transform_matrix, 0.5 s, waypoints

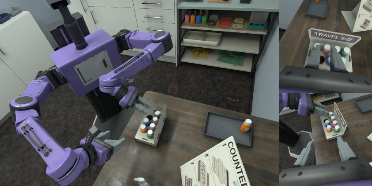R 590 -129 207, -31 70 -64, 91 41 0, 60. L 510 67 128, 67 41 -62, 52 -85 0, 28. Base. Camera 943 -143 777, -61 28 -74, 57 81 -17
right matrix: -0.267 0.911 -0.313 0.590 0.583 0.412 0.700 -0.129 0.767 0.004 -0.641 0.207; gripper: 0.060
left matrix: 0.530 0.524 0.667 0.510 0.327 -0.852 0.409 0.067 0.782 0.001 -0.623 0.128; gripper: 0.028
base: 0.000 0.000 0.000

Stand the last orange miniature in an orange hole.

right matrix: -0.267 0.911 -0.313 0.590 0.584 0.412 0.699 -0.128 0.766 0.004 -0.642 0.207
left matrix: 0.564 0.429 0.706 0.508 0.269 -0.903 0.334 0.183 0.781 0.001 -0.625 0.137; gripper: 0.030
